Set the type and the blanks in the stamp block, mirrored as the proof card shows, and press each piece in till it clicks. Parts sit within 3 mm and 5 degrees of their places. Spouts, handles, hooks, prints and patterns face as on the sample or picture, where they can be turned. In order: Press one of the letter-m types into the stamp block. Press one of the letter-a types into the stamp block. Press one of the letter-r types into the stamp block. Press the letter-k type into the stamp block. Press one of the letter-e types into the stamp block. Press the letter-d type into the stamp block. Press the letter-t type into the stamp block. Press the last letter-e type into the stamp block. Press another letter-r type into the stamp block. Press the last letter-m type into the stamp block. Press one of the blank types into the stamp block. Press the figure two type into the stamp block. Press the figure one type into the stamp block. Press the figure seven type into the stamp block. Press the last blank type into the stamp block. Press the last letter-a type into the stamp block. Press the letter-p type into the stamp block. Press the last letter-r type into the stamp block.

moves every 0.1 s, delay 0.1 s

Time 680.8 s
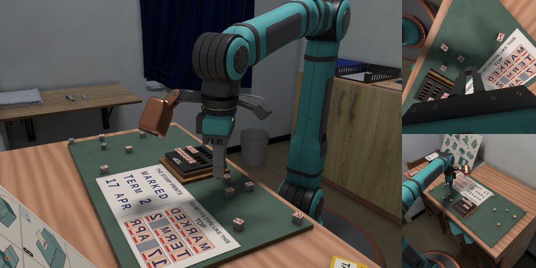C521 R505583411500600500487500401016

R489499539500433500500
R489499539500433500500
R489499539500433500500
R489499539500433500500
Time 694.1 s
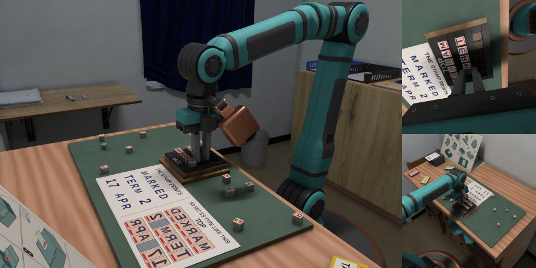C521 R496591444500600500588500547016

hold
hold
R500499501500500500510
R500498501500500500506
R500493501
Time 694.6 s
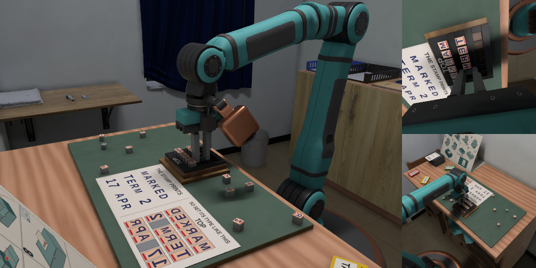C521 R496591444500600500588500547025

R501488500500501501500
R503484493500505501500
R506484483500510500510
R511487464500521500500
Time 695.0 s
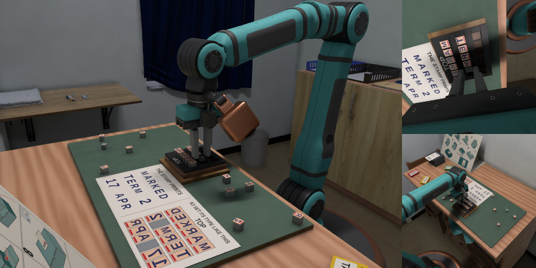C521 R497588443500600500589500545024

R516491445500532500500
R522495428500542500500
R525497418499547500500
R527498413499551500500
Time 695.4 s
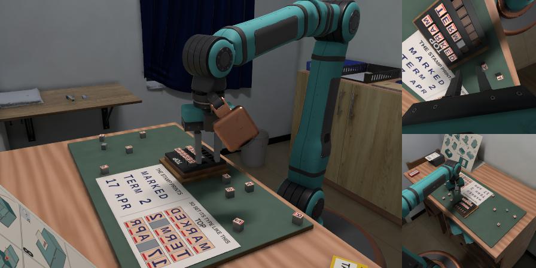C521 R501585427500600501599500513032

R527499411499551500500
R526500413499550500500
R524502419499546500500
R520505436499537500500
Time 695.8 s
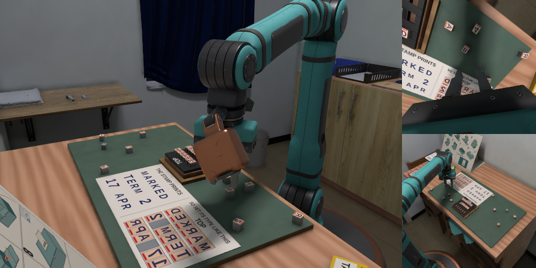C521 R509585400500600501592501461032

R515508454499527500500
R509511474499516500500
R504513488
R502510496
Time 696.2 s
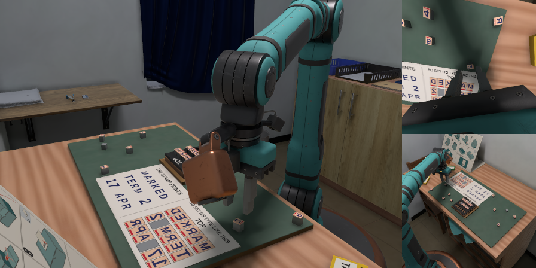C521 R513588385500600501577501436032

hold
hold
R500500501
hold
hold
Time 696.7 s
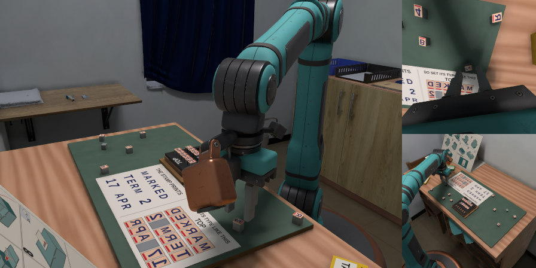C521 R513590384500600500576500435032

hold
R500506501
R500513501500501500500
R500517501
R500516501
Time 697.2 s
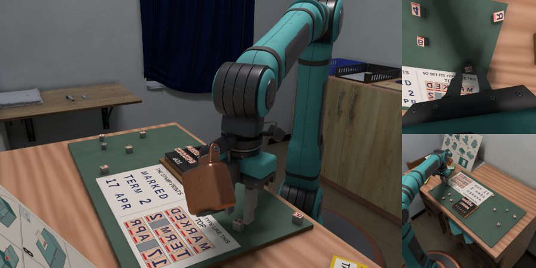C521 R513593384500600500576500435032

hold
R501505501
hold
hold
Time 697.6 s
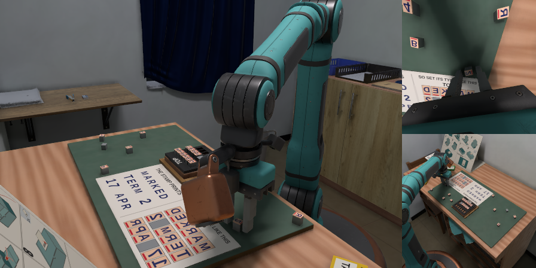C521 R513596384500600500575500434032

R500499501500500500469
hold
hold
hold
